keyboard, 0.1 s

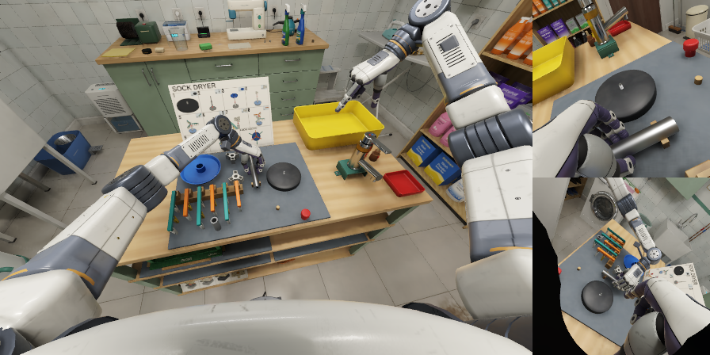R 271 282 500, 0 100 0, -98 0 -20, 72, tips 15 -12 123, 15 106 124, 6 44 74, -10 40 67, -21 39 60. L -52 559 484, 5 97 -25, -98 0 -20, 23, tips 15 -28 125, 21 -66 125, 4 -65 126, -12 -65 122, -28 -70 109. Camera 595, 0 78 63, 100 0 0

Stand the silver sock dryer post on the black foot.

R> x1 L> x16 thumb 0 -2 -1 middle 0 -1 0 little 0 2 0
